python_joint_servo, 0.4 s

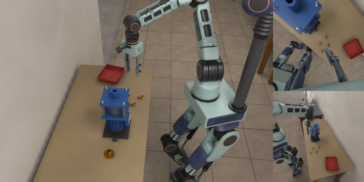R joints 99 42 92 115 -45 73 -27, 362 -210 279, -1 -1 -100, 60 -80 0, 56. Torso joints 357. Base. Camera 649 969 1212, -19 -72 -66, -97 25 0
arm.servo_j([1.733, 0.732, 1.605, 2.015, -0.779, 1.278, -0.475])
arm.gripper.move(0.056)
torso.move(0.357)
base.move(0.000, 0.000, 0.000)

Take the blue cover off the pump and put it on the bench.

arm.servo_j([1.421, 0.527, 1.449, 1.827, -0.549, 1.298, 0.152])
